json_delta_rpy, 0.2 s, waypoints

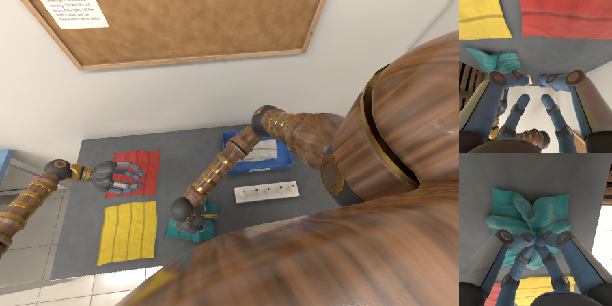R 268 57 897, 0 0 -100, -30 95 0, 5, tips 0 -13 176, 11 1 175, 2 11 175, -11 -3 175. L 540 214 979, -29 -71 -64, 82 16 -54, 40, tips 0 30 179, 30 0 179, 0 -29 179, -30 0 179. Base. Head -28 64. Camera 91 -26 1860, 38 -20 -90, -46 -89 0

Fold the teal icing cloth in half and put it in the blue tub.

{"right": {"position": {"x": 0.0, "y": 0.0, "z": 15.0}, "rotation": {"roll": -0.3, "pitch": 0.1, "yaw": 0.0}, "grip": 0.00, "thumb": {"thumb_x": 0.0, "thumb_y": 14.0, "thumb_z": -9.0}, "index": {"index_x": -20.9, "index_y": -1.0, "index_z": -14.2}, "middle": {"middle_x": -2.6, "middle_y": -20.9, "middle_z": -13.8}, "ring": {"ring_x": 20.8, "ring_y": 3.1, "ring_z": -14.0}}, "left": {"position": {"x": 0.2, "y": -0.5, "z": -0.1}, "rotation": {"roll": 0.6, "pitch": -0.4, "yaw": 0.1}, "index": {"index_x": 0.7, "index_y": 0.2, "index_z": 0.1}, "middle": {"middle_x": 0.0, "middle_y": 0.1, "middle_z": 0.0}, "ring": {"ring_x": -0.2, "ring_y": 0.1, "ring_z": 0.0}}}
